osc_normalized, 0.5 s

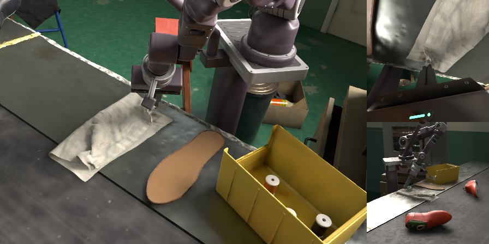R 42 -241 821, -49 11 -87, -22 -97 0, 3. Camera 756 -446 1380, -71 29 -64, 29 95 11

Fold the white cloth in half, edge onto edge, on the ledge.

[0.005, -0.165, 0.293, 0.025, 0.084, -0.115, 0.92]
